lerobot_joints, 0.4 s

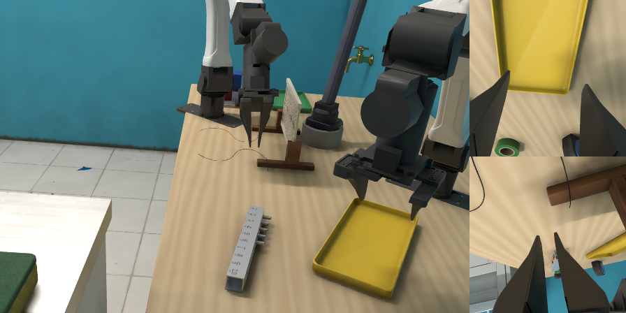R joints 57 -11 134 22 99 20, 244 -44 856, 44 39 -81, -58 81 7, 15. L joints 1 24 78 77 89 2, 398 293 909, 1 -2 -100, -2 100 -2, 75. Camera 1064 450 1249, -76 -50 -41, -58 81 9
{"right_j1.pos": 56.6, "right_j2.pos": -10.7, "right_j3.pos": 134.0, "right_j4.pos": 21.7, "right_j5.pos": 99.0, "right_j6.pos": 19.6, "right_grip.pos": 20, "left_j1.pos": 0.5, "left_j2.pos": 23.8, "left_j3.pos": 78.4, "left_j4.pos": 77.1, "left_j5.pos": 89.1, "left_j6.pos": 2.0, "left_grip.pos": 100}

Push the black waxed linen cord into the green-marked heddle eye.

{"right_j1.pos": 63.6, "right_j2.pos": -11.6, "right_j3.pos": 143.6, "right_j4.pos": 8.2, "right_j5.pos": 105.8, "right_j6.pos": 23.5, "right_grip.pos": 20, "left_j1.pos": 0.5, "left_j2.pos": 23.8, "left_j3.pos": 78.4, "left_j4.pos": 77.1, "left_j5.pos": 89.1, "left_j6.pos": 2.0, "left_grip.pos": 100}
